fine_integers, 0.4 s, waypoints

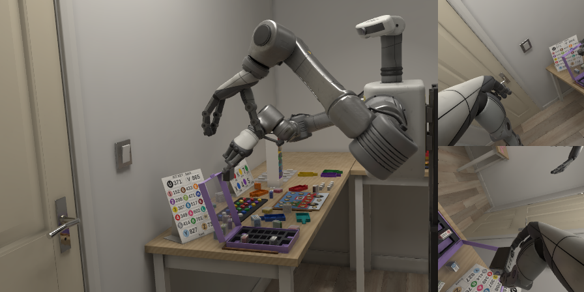R 580 80 259, 63 2 -77, 3 100 6, 33, tips 13 16 134, 17 81 135, 7 48 68, -11 47 60. L 394 515 455, 0 0 -100, -100 0 0, 104, tips 9 10 133, 25 -112 135, 7 -113 135, -11 -113 131. Base. Camera -14 1653 609, 36 -92 -16, -93 -36 -6
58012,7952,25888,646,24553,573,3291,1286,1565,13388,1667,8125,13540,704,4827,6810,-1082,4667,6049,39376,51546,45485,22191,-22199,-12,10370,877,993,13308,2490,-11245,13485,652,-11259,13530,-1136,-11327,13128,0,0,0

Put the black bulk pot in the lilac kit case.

55047,10658,15231,428,23799,-606,1797,1381,3182,13186,1834,6590,13290,703,4779,6849,-1080,4674,6051,39390,51524,45485,22198,-22212,-1,10370,877,993,13309,2490,-11245,13485,652,-11259,13531,-1136,-11327,13128,5,7,2
